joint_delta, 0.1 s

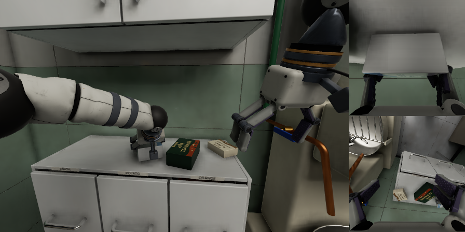R joints 157 35 71 91 -57 -91 39, 402 -153 1134, 30 7 -95, -23 97 0, 120. L joints 141 9 42 74 -93 -58 88, 630 169 1015, 70 32 -64, -41 91 0, 88. Torso joints 428. Camera 114 9 1249, 97 10 -22, 10 -100 0

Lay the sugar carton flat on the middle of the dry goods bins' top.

R499500500501500501500500 L497499497505496504509532
